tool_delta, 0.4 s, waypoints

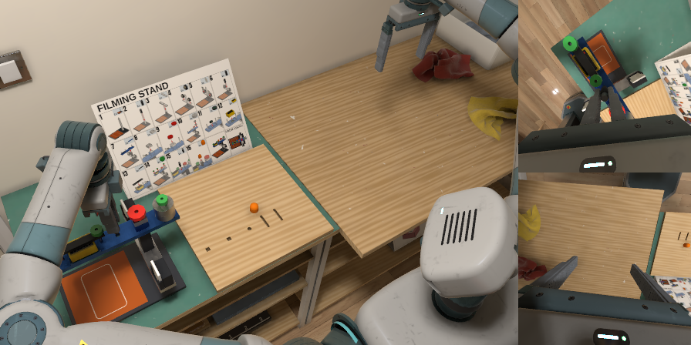R 400 775 1062, 0 100 0, -90 0 -44, 128. L -304 866 579, 0 100 0, -13 0 99, 17. Camera 1123, 1 76 64, 100 -2 0

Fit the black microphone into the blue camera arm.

R500500500500500500500 L500501517500500499483
